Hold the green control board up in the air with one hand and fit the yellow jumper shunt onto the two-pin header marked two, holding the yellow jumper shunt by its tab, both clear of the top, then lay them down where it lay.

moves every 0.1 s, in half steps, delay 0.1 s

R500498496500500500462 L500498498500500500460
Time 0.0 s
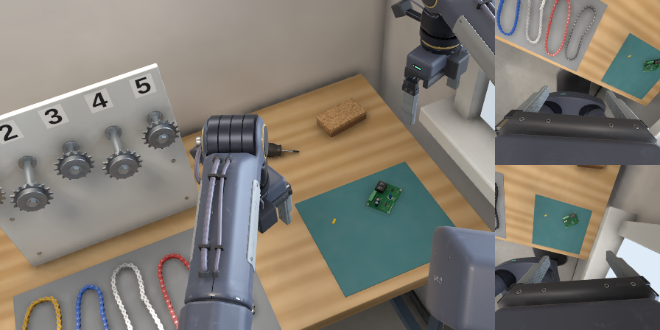C549 R555675427500600500576500565110e584637358 L476682366500600500576500565110e469635289

R498506498500504500500 L504504502500504500460
R496518503500512500500 L509514511500508500460
R493540509500524500500 L521530529502518500500
R490560515500536500500 L532544548502528500460
R490576519500544500500 L539554559502536500460
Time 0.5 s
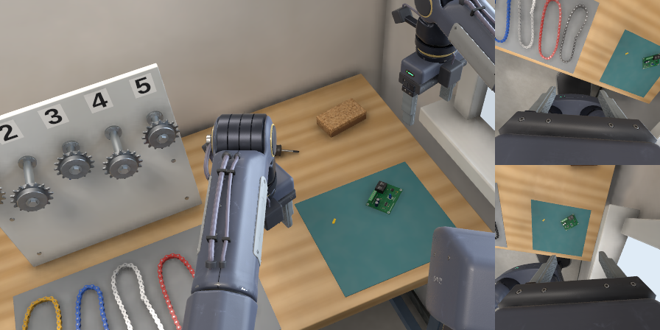C549 R553681429500600500584500554074e584637358 L479687371500600500583500556075e469636293

R487586523502550500500 L544562566502540500460
R485588522502554500500 L546564568504540500460
R485590522500554500500 L548564570504542500500
R485586522500552500500 L550566573504544500500
R485580520502548500500 L551570577504544500500
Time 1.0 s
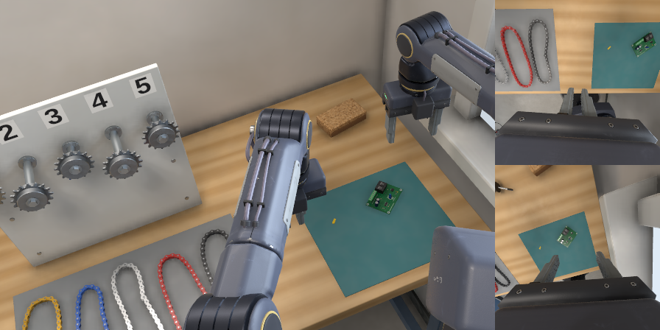C549 R550706436500600499600500508072e584640365 L492704391500600502598500521014e473643311

R490562515502538500500 L549568574504544500500
R493542509502526500500 L550566573504544500500
R496520503502514500500 L548564568504542498500
R498506500 L546564568504540498500
L541562561502536500500
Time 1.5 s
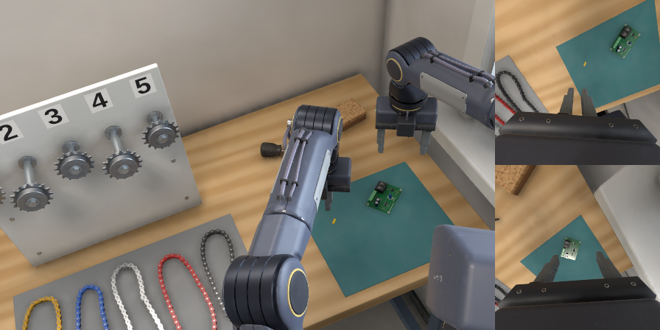C549 R548719439500600500598500482072e583642371 L505723412501600504598500480014e481659332

L536564553502530500500
L524562533504520498500
L512560516502512498500
L503548504
L502532500
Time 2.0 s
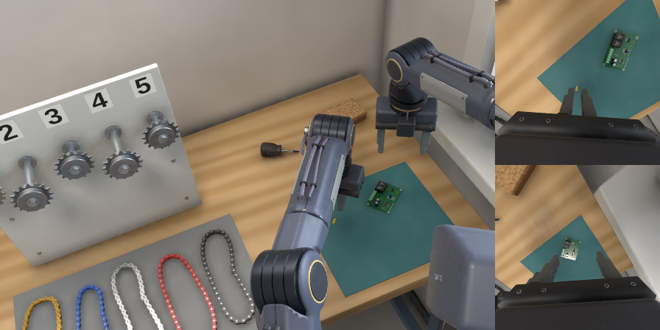C549 R548719439500600500598500482072e583642371 L512741422503600504592499460014e488675344

L500516498
L498506498502500500500
hold
hold
hold
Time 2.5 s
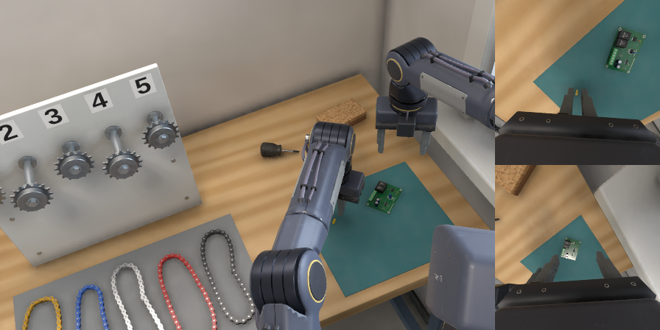C549 R548719440500600500598500482072e583642371 L512744423502600505592500460014e488676345

hold
L500496496
R499496494 L501496494
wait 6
L498504498
L498510498498500502500
